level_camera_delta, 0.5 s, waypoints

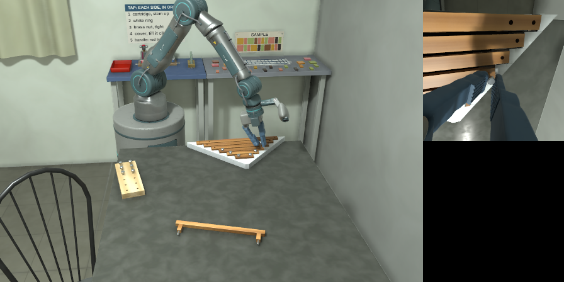R 209 780 1469, 25 97 -5, 95 -26 -19, 11. Base. Camera 1584, 0 46 89, 100 0 0

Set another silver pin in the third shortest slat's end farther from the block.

R499510500500500502489 B500500500
